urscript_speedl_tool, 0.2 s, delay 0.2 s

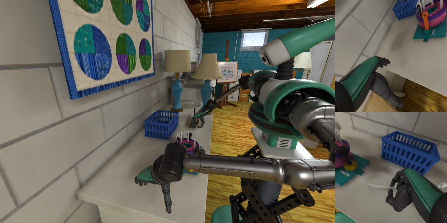R 209 498 1010, -8 90 -42, -98 1 19, 1, tips 18 34 106, 19 57 108, 7 44 67, -9 41 60, -21 41 54. L -37 412 371, 0 100 -1, 56 -1 -83, 96, tips 15 17 120, 21 -111 122, 4 -112 123, -12 -112 118, -28 -109 99. Base. Camera 548, 0 34 94, 100 1 0

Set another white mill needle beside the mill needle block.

speedl(in_tool([-0.099, -0.005, -0.158, -0.01, -1.02, 0.07]), a=5) # right
rq_move(255) # right
set_thumb([0.000, 0.008, -0.001]) # right
set_index([0.000, 0.000, 0.000]) # right
set_middle([0.000, 0.000, 0.000]) # right
set_ring([0.000, 0.000, 0.000]) # right
set_little([0.000, 0.000, 0.000]) # right
speedl(in_tool([0.000, 0.000, 0.000, 0.00, 0.00, 0.00]), a=5) # left
rq_move(0) # left
set_thumb([0.000, 0.000, 0.000]) # left
set_index([0.000, 0.000, 0.000]) # left
set_middle([0.000, 0.000, 0.000]) # left
set_ring([0.000, 0.000, 0.000]) # left
set_little([0.000, 0.000, 0.000]) # left
set_base([0.000, 0.000, 0.00])
